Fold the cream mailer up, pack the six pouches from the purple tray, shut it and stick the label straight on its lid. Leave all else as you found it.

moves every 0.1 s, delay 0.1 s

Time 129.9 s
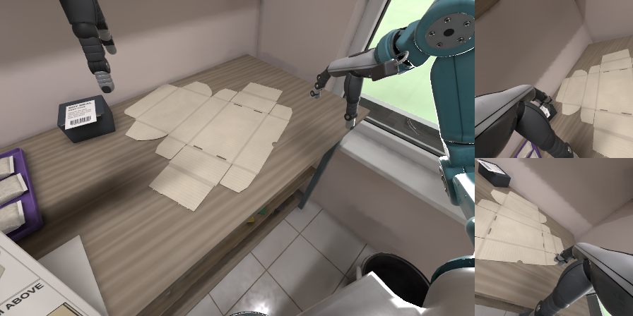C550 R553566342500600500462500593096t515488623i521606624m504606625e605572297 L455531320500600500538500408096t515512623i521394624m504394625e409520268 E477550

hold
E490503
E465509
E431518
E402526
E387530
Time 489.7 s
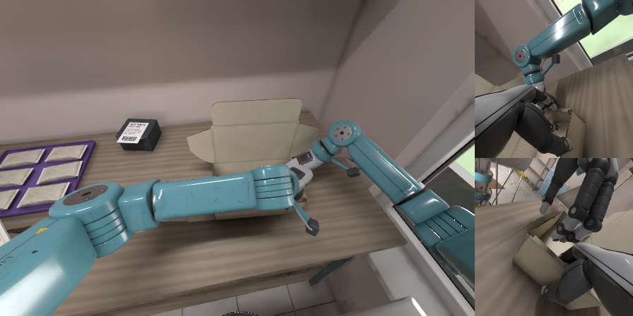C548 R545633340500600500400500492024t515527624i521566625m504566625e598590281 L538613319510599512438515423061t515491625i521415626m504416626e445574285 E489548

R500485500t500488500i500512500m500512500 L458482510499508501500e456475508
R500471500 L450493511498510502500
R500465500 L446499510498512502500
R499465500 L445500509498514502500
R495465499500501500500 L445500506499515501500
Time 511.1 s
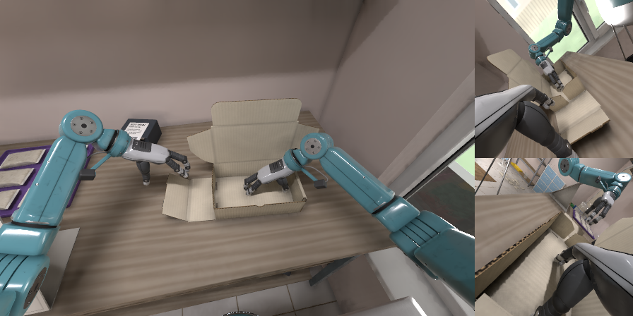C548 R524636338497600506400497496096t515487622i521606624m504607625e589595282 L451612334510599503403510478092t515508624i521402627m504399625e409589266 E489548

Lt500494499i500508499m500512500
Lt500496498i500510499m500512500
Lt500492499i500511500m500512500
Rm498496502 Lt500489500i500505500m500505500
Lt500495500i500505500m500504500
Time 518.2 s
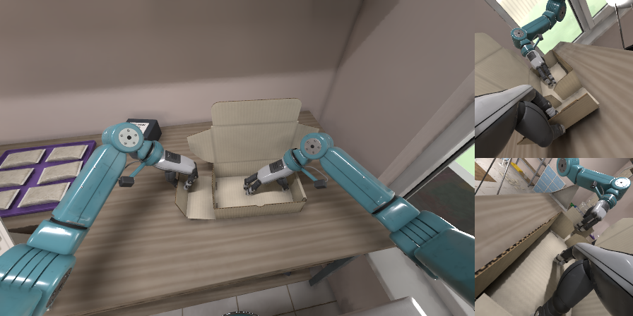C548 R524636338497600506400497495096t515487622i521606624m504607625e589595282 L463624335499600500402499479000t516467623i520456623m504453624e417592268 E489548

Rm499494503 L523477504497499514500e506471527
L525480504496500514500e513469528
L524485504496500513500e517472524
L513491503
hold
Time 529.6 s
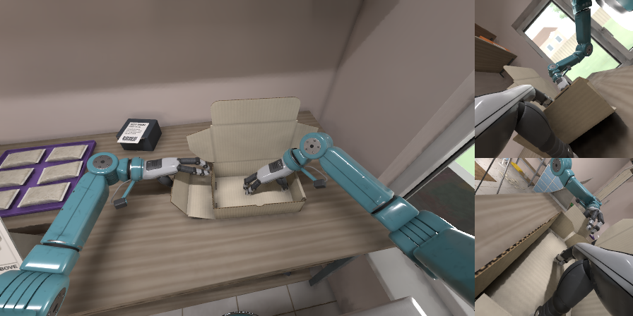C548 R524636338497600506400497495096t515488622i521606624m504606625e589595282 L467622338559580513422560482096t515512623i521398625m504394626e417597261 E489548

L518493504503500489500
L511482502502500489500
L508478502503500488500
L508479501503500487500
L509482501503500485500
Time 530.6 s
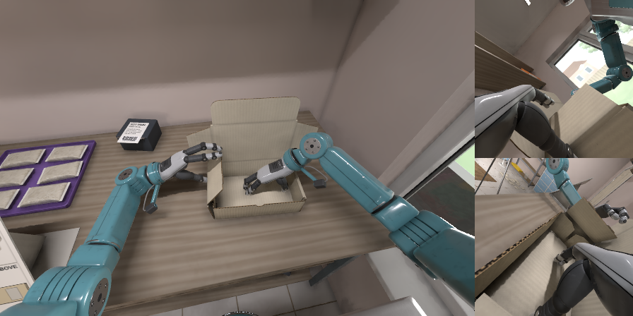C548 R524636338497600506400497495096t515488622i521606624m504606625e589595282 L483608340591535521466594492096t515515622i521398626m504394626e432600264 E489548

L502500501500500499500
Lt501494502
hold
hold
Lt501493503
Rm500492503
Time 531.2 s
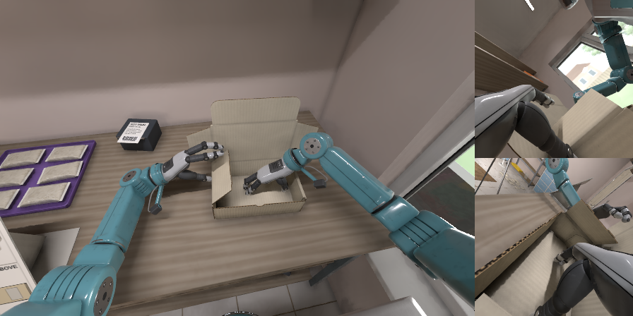C548 R524636338497600506400497495096t515487622i521606624m504606625e589595282 L484607340592533521468594492096t515514622i521398626m504394626e434600264 E489548

Lt501492503
hold
Rm500492502 Lt501492503
hold
hold
Lt501491503
Rm499493501
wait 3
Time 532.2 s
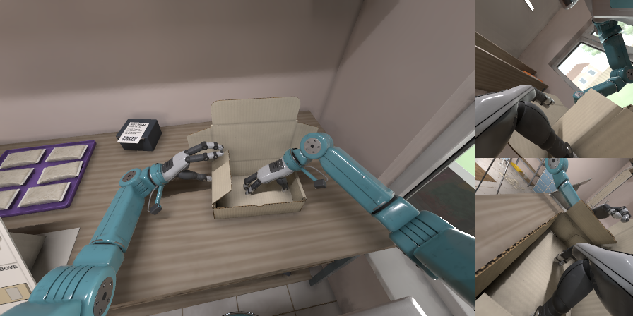C548 R524636338497600506400497495096t515487622i521606624m504606625e589595282 L484608340592533521468594492096t515513623i521398626m504394626e434600264 E489548

hold
hold
Lt502491502
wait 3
Rt502505501 Lt502491503
hold
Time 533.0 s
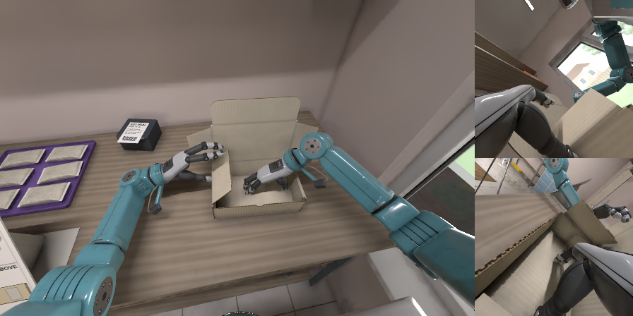C548 R524636338497600506400497495096t515487622i521606624m504606625e589595282 L484608340592533521468594492096t515512623i521398625m504394626e433600264 E489548

hold
hold
hold
Rm500493501
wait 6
Rm499493502 Lt501492502
hold
hold
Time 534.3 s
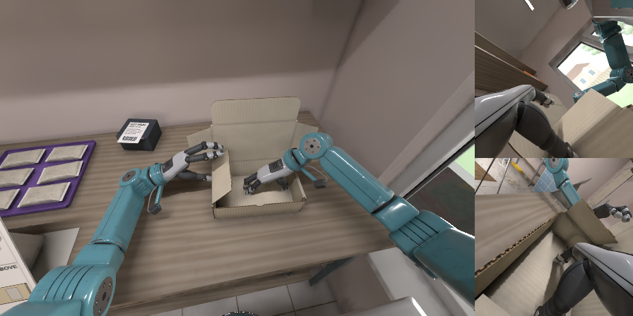C548 R524636338497600506400498495096t515488622i521606624m504606625e589595282 L484608340592533521468594492096t515512623i521398625m504394626e433600264 E489548

hold
hold
Rm500493503
hold
Rt503504501
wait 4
Rm499493501
hold
Rm499494501
hold
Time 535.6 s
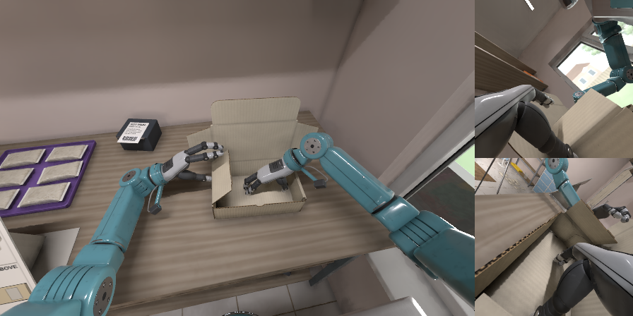C548 R524636338497600506400497495096t515487622i521606624m504606625e589595282 L484608340592533521468594492096t515512623i521397625m504394626e433600264 E489548

hold
hold
Lt502492502
hold
hold
hold
hold
Rt503505501
hold
hold
Rm499494502 Lt502493501
Rt504504501 Lt502494501
Lt501495500
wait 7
Rm499495501
Lt502497501
hold
hold
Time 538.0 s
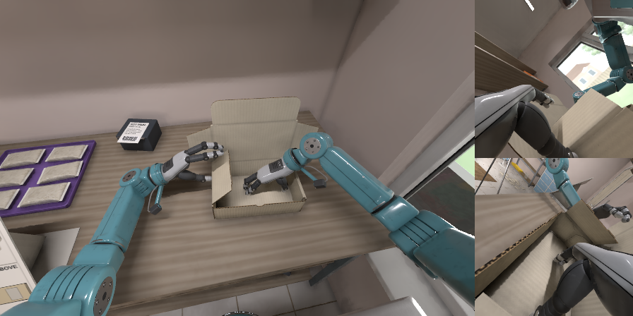C548 R524636338497600506400497495096t516488622i521606624m504606625e589595282 L484607340592533521468594492096t515512622i521396625m504394626e433600264 E489548

hold
hold
Rm499495502
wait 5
Lt501496501
hold
hold
L501505500t500487504i500503501m500503500
L499508500500500500500t500483503i500508501m500509500
L500510500499500502500t500482502i500511501m500511500
Rm500495502 L503510501498500505500t500488500i500508499m500511499
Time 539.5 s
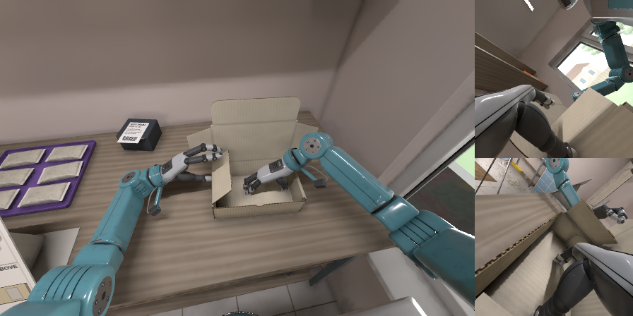C548 R524636338497600506400497495096t516488622i521606624m504606625e589595282 L483609340592534522467594492087t515503625i521403627m504400626e433600264 E489548

L505510502498500509500t500490500m500511500
L505510502497500512500t501489500i500505499m500512500
L506512502496500515500t500494500i500510500m500512500
L506513502495500517500t500495500i500511500m500505500e488500497
Rm499495502 L506513501495500517500t501496500i500504500m500505500
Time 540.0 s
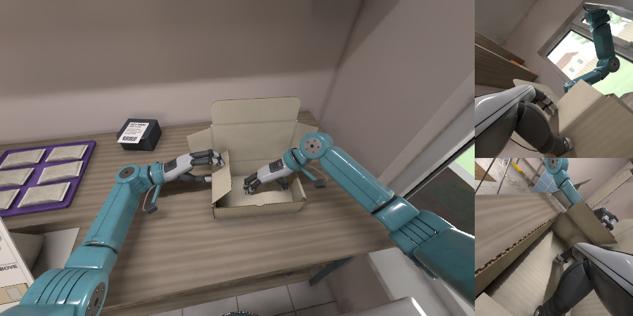C548 R524636338497600506400497495096t516488622i521606624m504606625e589595282 L484615340582553519448585487059t514490624i521416626m504418625e430600262 E489548

L505512501496500515500t501500500m500501500
L503513502497500511500t501494500i500503500m500503500
L500514502498500507500t501495500
L499513501498500506500t501494500i500504500m500504500
L500512501498500506500t501495500i500505499m500506499
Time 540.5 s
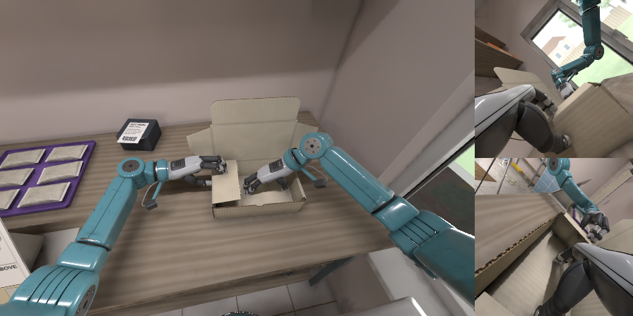C548 R524636338497600506400497495096t516488622i521606624m504606626e589595282 L485621340569571516431571483051t515486624i521420626m504419626e426599263 E489548

Rm499495501 L500508501499500504500t500496500i500506499m500506499
hold
Lt500496500m500505500
Li500503500
L501502501t500496499i500504500
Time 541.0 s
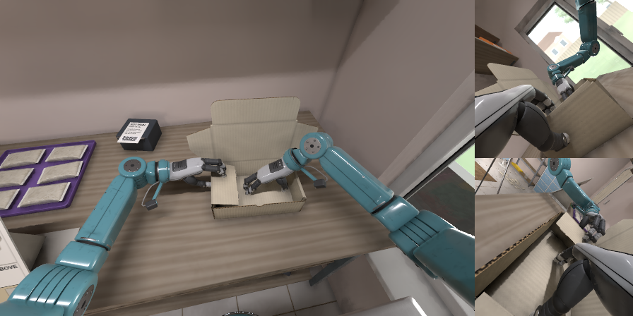C548 R524636338497600506400497495096t516488622i521606624m504607625e589595282 L484623340565574515428567483044t515483624i521424625m504423625e426599263 E489548

Lm500504499
Lt500498500i500502500m500503499
Lt500499500i501500500
hold
Lt499500500i500499500m500501500
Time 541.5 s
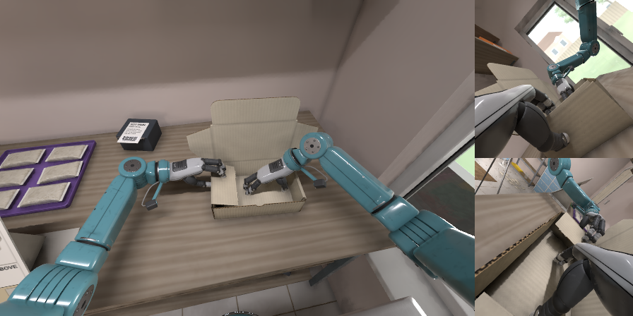C548 R524636338497600506400497495096t516488622i521606624m504607625e589595282 L484623340565574515428567483043t515483624i521425625m504424625e426599263 E489548

hold
Lt500501500
hold
Lt500499500m500502499
L500504501498500505500t501494500i500503500m500504499
L500506501497500512500
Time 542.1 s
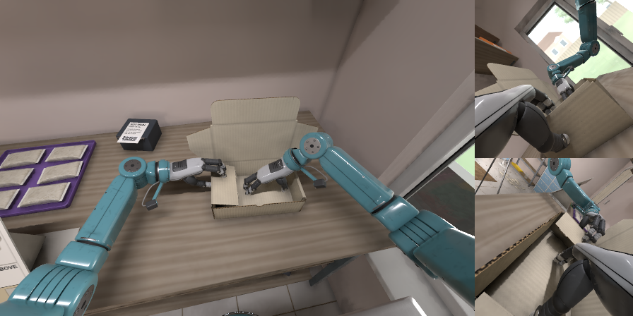C548 R524636338497600506400497495096t516488622i521606624m504607625e589595282 L484623340565574515428567483045t514484624i521424625m504423625e426599263 E489548

L500507502496500516500i500504500m500505500
L500508501496500516500t500496500i500504500m500505500
L500508501495500516500t501495500i500504500
L500508501495500518500t501494499i500505499m500505499
L500508501495500518500t501493499i500506499m500506499
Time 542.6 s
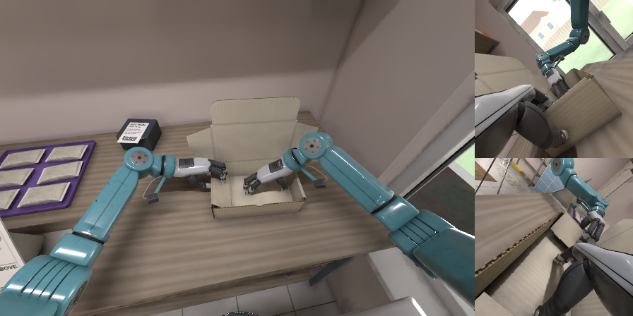C548 R524636338497600506400497495096t516488622i521606624m504607625e589595282 L484627340544589510413545479034t515477624i521428625m504427625e423596266 E489548

Rm500494502 L499507501495500518500t500493499i500506499m500506499
L499507501495500519500t500494499i500506499m500506499
L499508501495500519500t500495499i500506499m500507499
L500507501496500515500t500496499i500507499
L500506501496500512500t500494499i500508499m500508499
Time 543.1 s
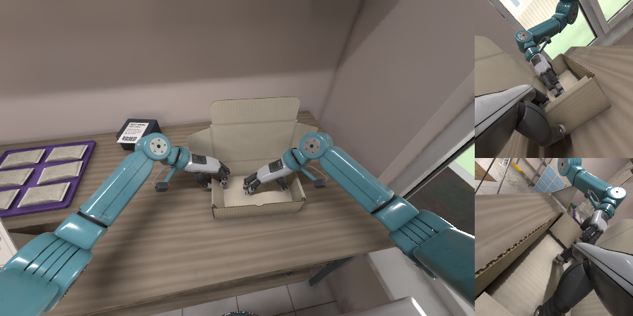C548 R524636338497600506400497495096t516488622i521606624m504607625e589595282 L483630340511599503403512477021t516467623i521432624m504430625e424590272 E489548

L499506501497500507500t501493498i500508499
Rm499494501 L498505501t501492498i500508499m500507499
Lt501491497i499508498m501507499
L498502500t501490497i499508498m501507499
Lt501489496i499509497m500508498
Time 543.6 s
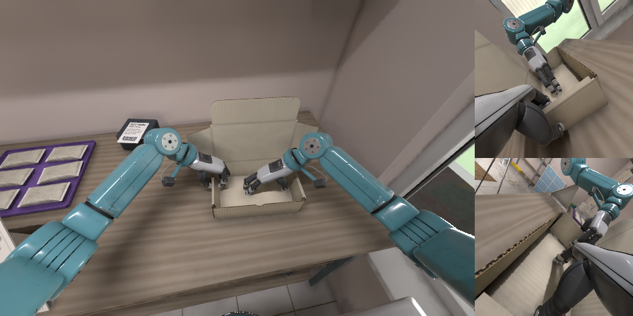C548 R524636338497600506400497495096t516488622i521606624m504607625e589595282 L483630340501600500403501477013t516464622i521438625m504435625e426587275 E489548

L499502501t501488497i500510497m500509498
Lt501487495i500511496m500509497
Lt501486495i500511496m501509497
L500502501500500500500t501485494i499512496m500510496
Lt501485494i499513496
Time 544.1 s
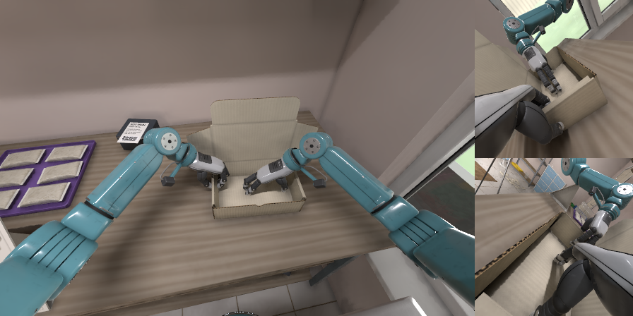C548 R524636338497600506400498495096t516488622i521606624m504607625e589595282 L482630340500600499403500477009t516462622i521439624m504436625e426587275 E489548

Lt501484494m500510497
Rm500493502 Lt502483493i500513495m501510496
Lt502481493i500514495m501510497
Lt502480492m501511496
Lt502479491i499515494
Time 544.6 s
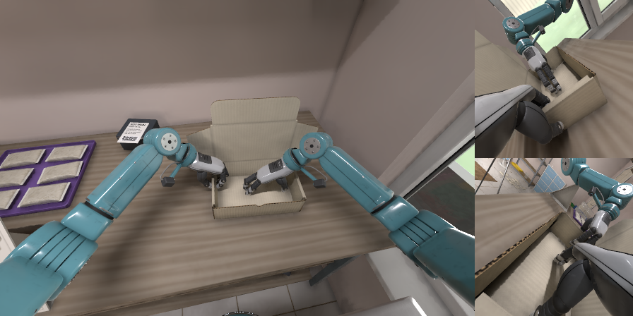C548 R524636338497600506400498495096t516488622i521606624m504607625e589595282 L482630340500600500403500477006t516461622i521441624m504438625e426588275 E489548

Lt502477490i499516493m500512495
hold
Lt502476489i498517493m500513495
Lt502475488
hold
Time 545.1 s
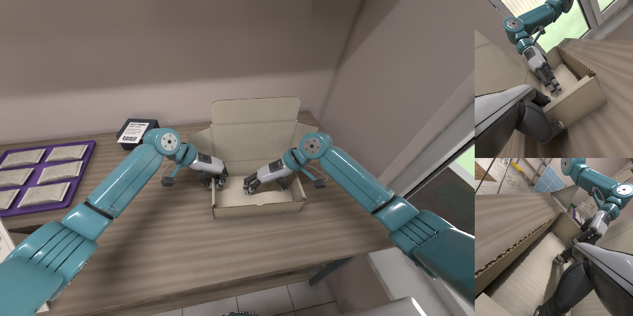C548 R524636338497600506400497495096t516488622i521606624m504606625e589595282 L482630340500600500403500477005t516461622i522443624m503440625e426587275 E489548

Rm499493503 Lt503473487i499518492m502513494
Lt504472486
hold
Lt505470484i503519491m500513493
hold
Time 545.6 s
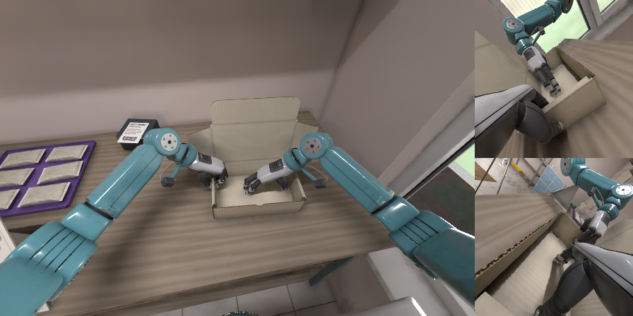C548 R524636338496600506400497495096t516488622i521606624m504606626e589595282 L482630339500600499403500477003t514461622i516443624m504441625e425588275 E489548

Rm499494501
hold
hold
Rm500494501
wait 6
Li503520490
hold
hold
Li499518491
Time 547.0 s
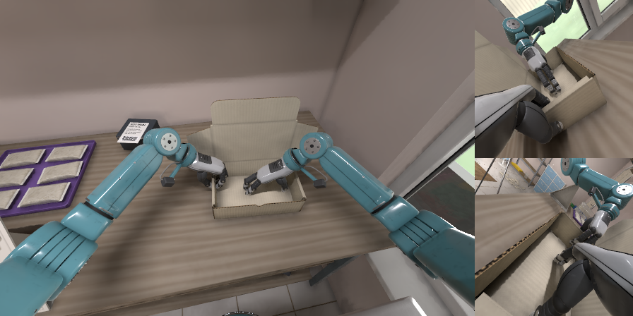C548 R524636338497600506400497495096t516488622i521606624m504606625e589595282 L482630340500600499403500477003t515461622i521444624m504441625e426588275 E489548

hold
hold
hold
Li502520491
hold
hold
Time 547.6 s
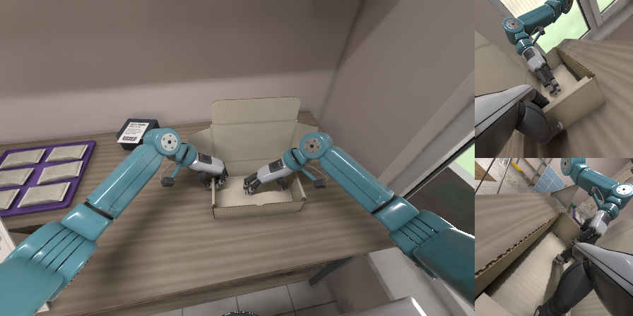C548 R524636338497600506400497495096t516488622i521606624m504606625e589595282 L482630340500600499403500477003t515461622i521444624m504441625e426588275 E489548

R502513498 Li498517492
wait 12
Lt506470484m501514492
hold
hold
hold
hold
hold
hold
hold
R502499498t501514504i500496501m500493501
R502485498t500518503i500491501m500490500
R501465500t499518502i500488501m501489500
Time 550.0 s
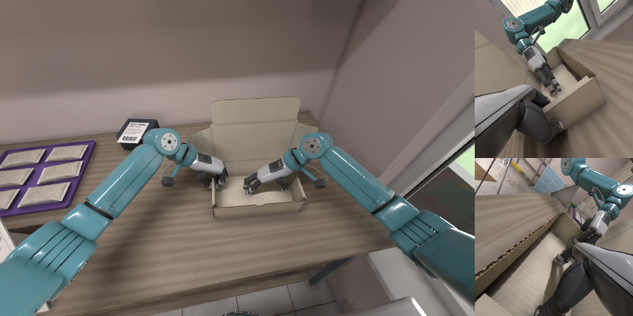C548 R524636337498600505400498495096t517491623i521604625m503605626e590595282 L482630339501600499403500477003t515461622i521444624m505441625e426588275 E489548

R499452500500501500500t498510500i500488500m500489500
R495452496500505501500t499501499i500489500m500488500
R490459491499509502500t499500499i500496500m500495500
R487472486499513503500t500501500i500496500m500495500
R484485484499517504500t500507500i500495500e498510489 Lt507470484
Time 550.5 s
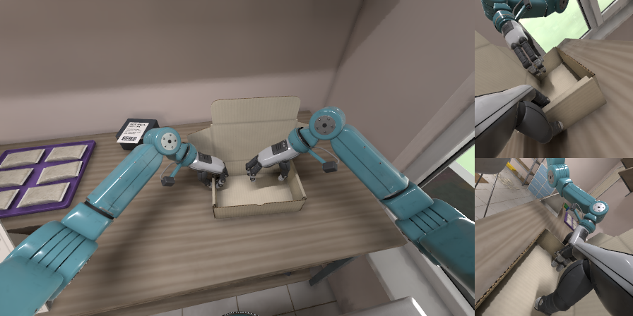C548 R522614335497600505400497503065t515507625i521587626m504587626e592591285 L482630340501600499403500477003t515461622i521444624m505441625e425587275 E489548

R482494483499518505500t501523498i500485499m500492499
R481497482499518505500t500501500i500499500m500498500
R482498482500518504500t500494500m500501500
R481499482500518504500
R478501482499518504500
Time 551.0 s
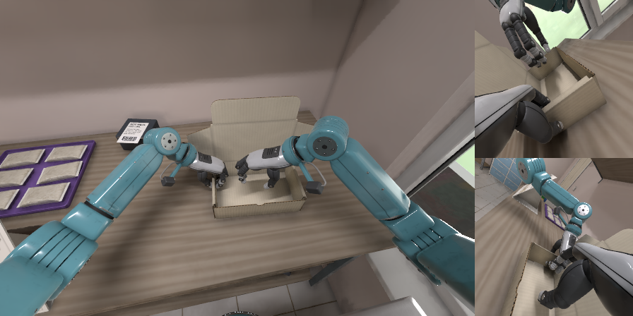C548 R512609326491599507407489535052t515515625i521582626m504583625e590597279 L482630340501600499403500477003t515461622i521444624m505441625e426587275 E489548

R474503482499518504500
R465506482500517502500
R460509483500516501500
R470512489501511501500
R486513495501505500500
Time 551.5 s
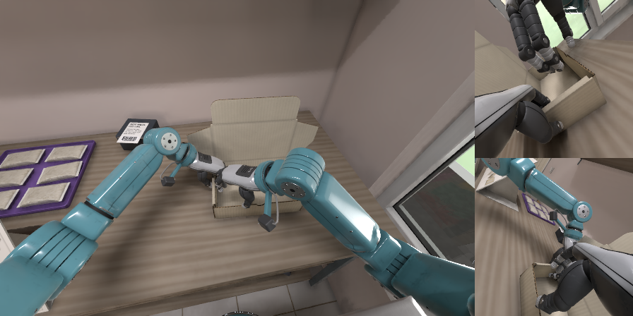C548 R496611317488599509424485563059t515510624i521584626m504584625e575607272 L482630340501600499403500477003t515461622i521444624m505441625e426587275 E489548

R496509499
R499504500500500500500
R500501500
hold
hold
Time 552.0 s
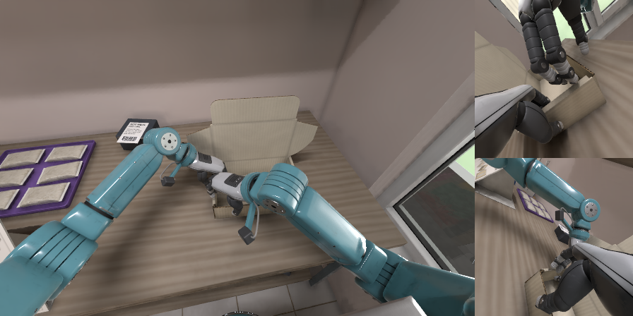C548 R492615315489599510427485566059t515510624i521584626m504584625e572608269 L482630340500600499403500477003t515461622i521444624m505441625e425587275 E489548

R501503501
R502506501
R502507502
R501507502
R501508502
R503509502
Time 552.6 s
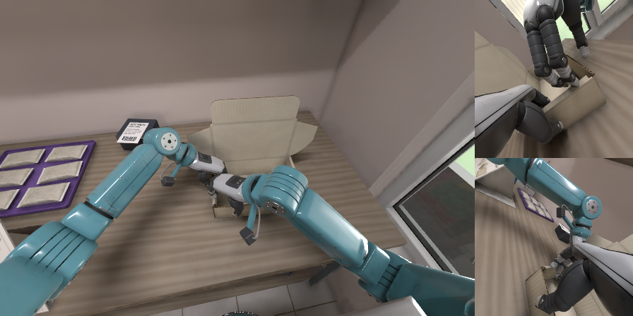C548 R493617316488599511426484566060t515510624i521585625m504584625e573609268 L482630340500600499403500477003t515461622i521444624m505441625e426587275 E489548

R504511503 Lt508470484m500515492
R504512503
R504512503i499495500
Lm501514493
Ri498494500
